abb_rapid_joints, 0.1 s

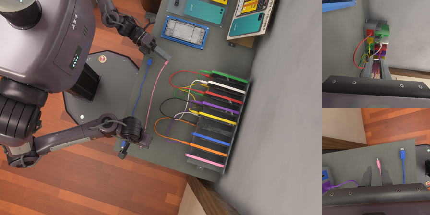R joints -17 25 -31 111 26 -81 106, 347 -207 56, 18 -20 -96, -98 4 -19, 21. L joints -29 34 -44 92 40 28 116, 343 150 86, 94 -33 -9, 8 -3 100, 16. Torso joints 899. Base. Camera 429 -171 1334, -4 10 -99, 95 31 0
T_ROB_R: MoveAbsJ [-16.7,25.2,-31.0,111.1,25.9,-81.5,105.6], vmax, fine, tool0;
T_ROB_R: g_MoveTo 20.8;
T_ROB_L: MoveAbsJ [-28.7,34.2,-44.1,91.7,39.5,28.3,115.9], vmax, fine, tool0;
T_ROB_L: g_MoveTo 15.8;
Set_torso [898.7];
Set_base [0.0,0.0,0.0];

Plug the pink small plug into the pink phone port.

T_ROB_R: MoveAbsJ [-15.0,21.1,-27.8,106.8,21.1,-85.0,100.0], vmax, fine, tool0;
T_ROB_L: g_MoveTo 0.0;
Set_base [-0.1,0.0,0.0];
